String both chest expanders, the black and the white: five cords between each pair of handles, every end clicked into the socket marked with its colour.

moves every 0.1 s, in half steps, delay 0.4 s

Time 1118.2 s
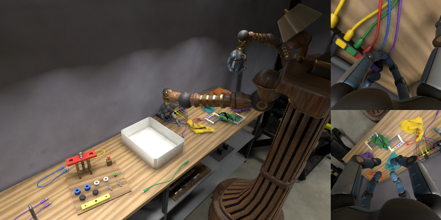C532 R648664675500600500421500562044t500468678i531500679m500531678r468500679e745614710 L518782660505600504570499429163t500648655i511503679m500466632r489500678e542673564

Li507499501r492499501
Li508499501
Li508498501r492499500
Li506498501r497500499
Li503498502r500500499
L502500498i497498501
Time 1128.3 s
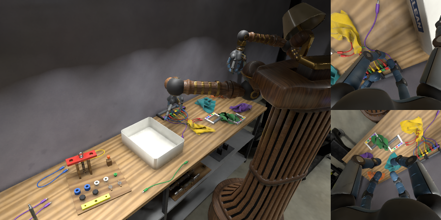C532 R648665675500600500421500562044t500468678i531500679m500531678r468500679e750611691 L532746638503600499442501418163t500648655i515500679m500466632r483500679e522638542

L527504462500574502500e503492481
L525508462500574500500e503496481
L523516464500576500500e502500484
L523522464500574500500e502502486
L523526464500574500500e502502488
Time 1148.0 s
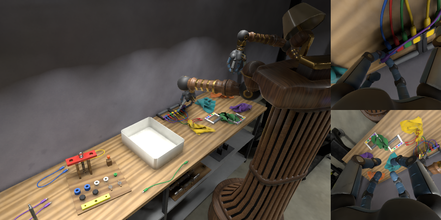C532 R648664675500600500421500562044t500468678i531500679m500531678r468500679e750611691 L560773711476596514451500413163t500648655i515500681m500466632r486500680e543665611

L513498492500464498500
L513498492500464498500
L513498492501464496500e512512510
L511498490501464496500e512512512
L511498490499464496500e511512508
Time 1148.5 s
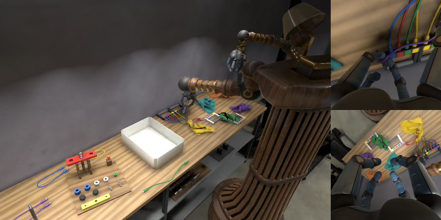C532 R648664675500600500421500562044t500468678i531500679m500531678r468500679e750611691 L562773709477597507479502402163t500648655i515500681m500466632r486500680e545667612

L511498490499464496500e511512508
L511498492500464498500
L511496492502464498500
L513498490501464496500
L511498490499464496500
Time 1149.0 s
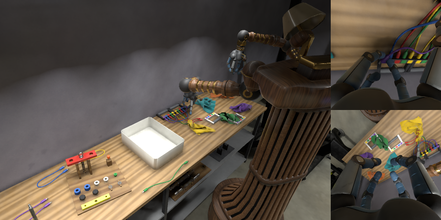C532 R648664675500600500421500562044t500468678i531500679m500531678r468500679e750611691 L565773707479598499515502401163t500648655i515500681m500466632r486500680e547670614

L511498490499464496500e509510505
L511498490501464496500e507510505
L511500492501464496500e508514503
L509512493500472498500
L507524493500482498500
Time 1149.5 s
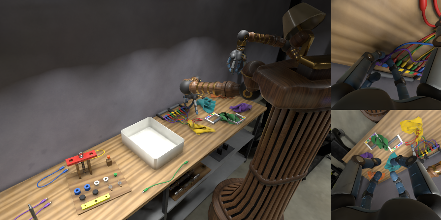C532 R648664675500600500421500562044t500468678i531500679m500531678r468500679e750611691 L568773705484598493549501413163t500648655i515500681m500466632r486500680e548674614

L506526497
L502520500500498500500
L502510498
hold
L502498498
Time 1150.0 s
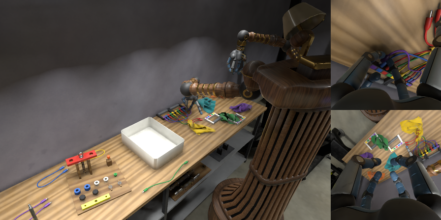C532 R648664675500600500421500562044t500468678i531500679m500531678r468500679e750611691 L570778703490599490570500428163t500648655i515500681m500466632r486500680e550679613

hold
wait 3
L500498502506498497500
L496500503509496493500
L490502503512494488500
L487502506514494488500
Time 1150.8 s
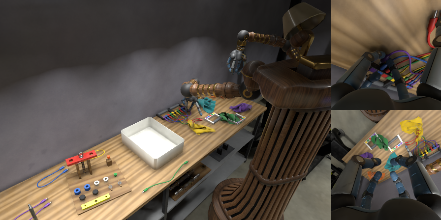C532 R648664675500600500421500562044t500468678i531500679m500531678r468500679e750611691 L570780703489599490570500428163t500648655i515500681m500466632r486500680e550680613

L489502508509496491500
L495500507
hold
L502498500
hold
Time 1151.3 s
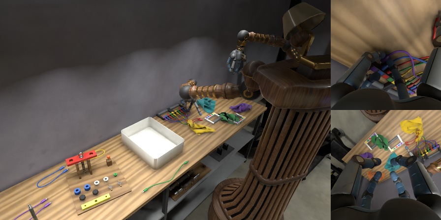C532 R648664675500600500421500562044t500468678i531500679m500531678r468500679e750611691 L567781705498600499573500432163t500648655i515500681m500466632r486500680e547683607

hold
hold
hold
hold
L502500500
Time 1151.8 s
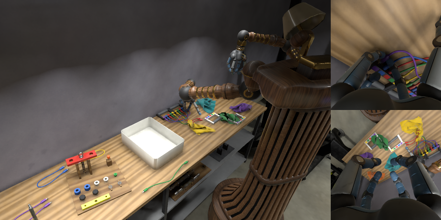C532 R648664675500600500421500562044t500468678i531500679m500531678r468500679e750611691 L567781706499600499573500432163t500648655i515500682m500466632r486500680e547683607

hold
L502500500
hold
hold
L500500500
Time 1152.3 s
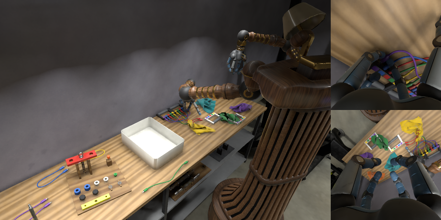C532 R648664675500600500421500562044t500468678i531500679m500531678r468500679e750611691 L567781706499600499573500432163t500648655i515500682m500466632r486501680e547683607

L500500502
L498500502
L498500502
L498500502
L498500502
L498500500
L498500500
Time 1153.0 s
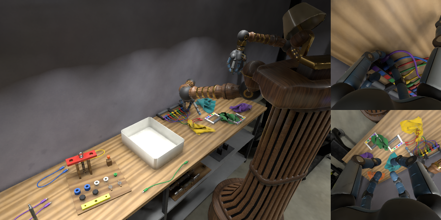C532 R648664675500600500421500562044t500468678i531500679m500531678r468500679e750611691 L566781707499600499573500432163t500648655i515501681m500466632r486501680e548683608

hold
hold
hold
hold
hold
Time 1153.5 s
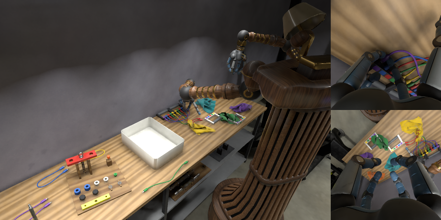C532 R648664675500600500421500562044t500468678i531500679m500531678r468500679e750611691 L566781707499600499573500432163t500648655i515501681m500466632r487502680e548683608

hold
hold
L496500501e504494512
L492500503
L493500505
L495500505
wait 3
